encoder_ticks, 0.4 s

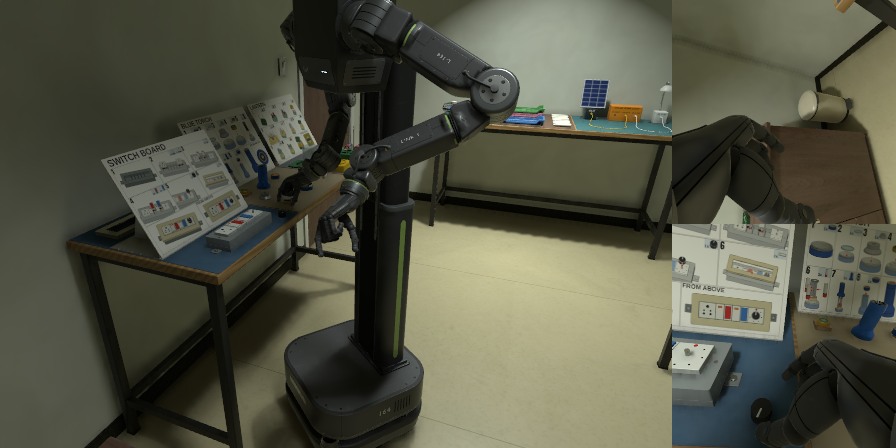R joints -45 22 -39 108 -69 -67 155, 162 -173 50, 50 18 -85, 34 -94 0, 34, tips 13 7 105, 13 71 105, 5 37 62, -8 34 55, -17 33 50. L joints -53 53 -4 129 -26 -51 45, 261 379 138, 10 50 -86, -98 18 0, 43, tips 12 -1 104, 13 -77 105, 6 -37 62, -8 -34 55, -18 -33 50. Torso joints 921. Base. Camera 659 1122 567, -43 -81 -40, -88 47 -1
1534,2295,1609,3276,1269,1287,3810,34,13,7,105,13,71,105,5,37,62,-8,34,55,-17,33,50,1442,2650,2006,3510,1756,1467,2558,43,12,-1,104,13,-77,105,6,-37,62,-8,-34,55,-18,-33,50,921,0,0,2048

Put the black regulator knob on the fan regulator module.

1561,2280,1611,3232,1271,1302,3821,26,13,12,105,13,65,105,5,37,62,-8,34,55,-17,33,50,1442,2650,2006,3510,1756,1467,2558,43,12,-1,104,13,-78,105,6,-37,61,-8,-34,55,-18,-33,50,920,0,0,2048
